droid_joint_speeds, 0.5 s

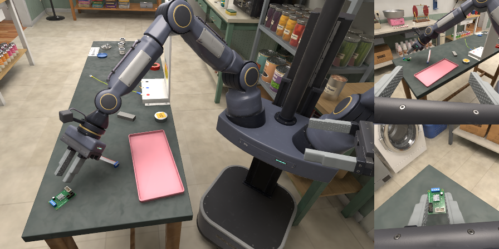R joints 21 42 3 78 14 8 137, 701 -388 73, 77 1 -64, 1 -100 0, 26. L joints 6 11 -3 106 61 76 58, 430 99 296, 14 -97 -22, -99 -12 -9, 110. Torso joints 453. Camera 854 73 584, -66 -41 -63, -57 82 7

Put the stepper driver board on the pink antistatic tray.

[-0.02, 0.22, -0.02, -0.16, 0.02, -0.07, -0.02, 0.76, 0.00, 0.00, 0.00, 0.00, 0.00, 0.00, 0.00, 0.00, 0.000]
